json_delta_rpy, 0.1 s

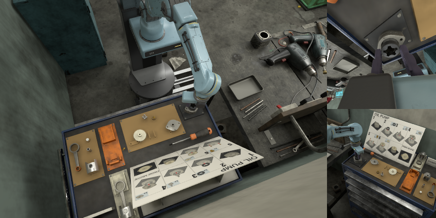R 689 2 53, 0 -1 -100, -41 -91 1, 38. Base. Camera 988 -299 874, -37 17 -91, 35 94 3

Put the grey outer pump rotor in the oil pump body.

{"arm": {"position": {"x": -0.5, "y": 0.0, "z": -1.8}, "rotation": {"roll": 0.0, "pitch": 0.0, "yaw": 0.4}, "grip": 0.00}}
